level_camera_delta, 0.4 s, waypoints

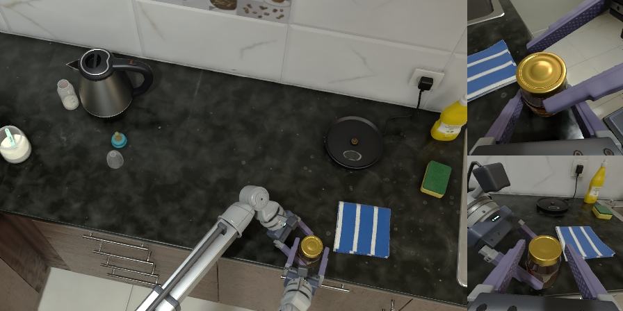R 224 1629 522, 30 39 87, 95 0 -32, 70. L 224 1692 529, 64 65 -41, -54 0 -84, 67. Camera 1728, 1 90 44, 100 -1 0

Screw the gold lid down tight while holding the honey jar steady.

R502500500501468500500 L500500500500500500460
